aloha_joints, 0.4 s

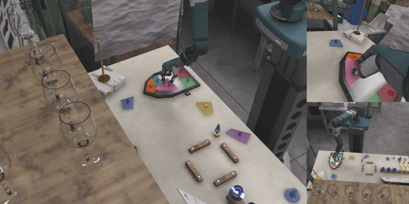R joints 22 69 117 -50 37, 514 -146 62, 32 26 -91, 64 -77 0, 5, tips 15 32 124, 16 59 126, 7 45 63. Torso joints 892. Camera 989 911 1151, -24 -64 -73, -93 37 -1
[0.378, 1.205, 2.048, -0.874, 0.645, 0.06, 0.015, 0.032, 0.124, 0.016, 0.059, 0.126, 0.007, 0.045, 0.063, 0.892]

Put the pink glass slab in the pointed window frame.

[0.379, 1.214, 2.040, -0.874, 0.644, 0.00, 0.016, 0.043, 0.121, 0.017, 0.048, 0.123, 0.007, 0.045, 0.064, 0.892]
